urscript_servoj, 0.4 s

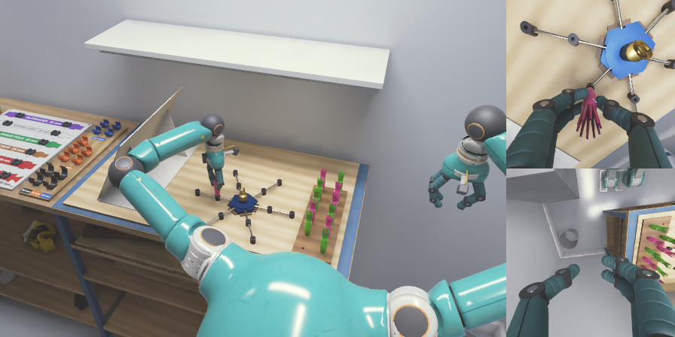R joints 167 92 -85 110 129 -115 -30, 357 -273 330, 16 1 -99, 0 100 1, 31, tips 0 -25 145, 12 24 147, -12 23 147. L joints 101 100 -63 104 -76 94 -106, 472 404 85, 2 0 -100, -73 -68 -1, 9, tips 0 15 144, 12 -11 146, -12 -12 146. Torso joints 370. Base. Camera -486 -124 975, 74 30 -60, 38 -92 0
servoj([2.9153, 1.6073, -1.4877, 1.9113, 2.2430, -2.0042, -0.5243]) # right
rq_move(192) # right
set_thumb([0.000, -0.025, 0.145]) # right
set_index([0.012, 0.024, 0.147]) # right
set_middle([-0.012, 0.023, 0.147]) # right
servoj([1.7625, 1.7463, -1.0939, 1.8160, -1.3274, 1.6330, -1.8580]) # left
rq_move(237) # left
set_thumb([0.000, 0.015, 0.144]) # left
set_index([0.012, -0.011, 0.146]) # left
set_middle([-0.012, -0.012, 0.146]) # left
set_torso([0.370])
set_base([0.000, 0.000, 0.0000])

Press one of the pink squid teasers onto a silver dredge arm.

servoj([2.9137, 1.5984, -1.4889, 1.9039, 2.2408, -2.0034, -0.5248]) # right
set_thumb([0.000, -0.024, 0.146]) # right
servoj([1.7289, 1.7434, -1.1106, 1.8208, -1.3392, 1.5920, -1.8644]) # left
rq_move(254) # left
set_thumb([0.000, -0.021, 0.120]) # left
set_index([0.012, 0.018, 0.129]) # left
set_middle([-0.012, 0.018, 0.129]) # left
set_base([0.000, 0.000, -0.0001])
